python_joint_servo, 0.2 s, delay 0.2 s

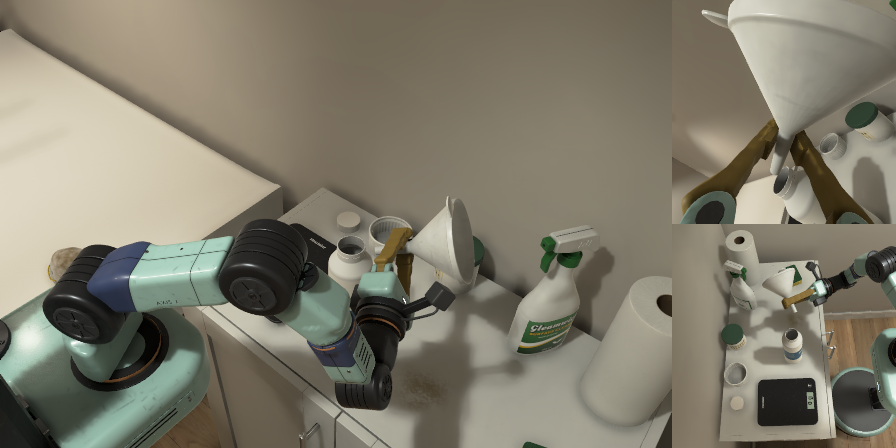R joints 61 58 100 96 93 -90, 412 -175 275, 91 41 9, 23 -32 -92, 7. Torso joints 782. Camera -79 -467 828, 56 47 -68, 65 -76 1
arm.servo_j([1.064, 1.017, 1.737, 1.678, 1.622, -1.577])
arm.gripper.move(0.007)
torso.move(0.782)

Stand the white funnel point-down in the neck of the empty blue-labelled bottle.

arm.servo_j([0.992, 0.942, 1.758, 1.573, 1.656, -2.082])
arm.gripper.move(0.006)
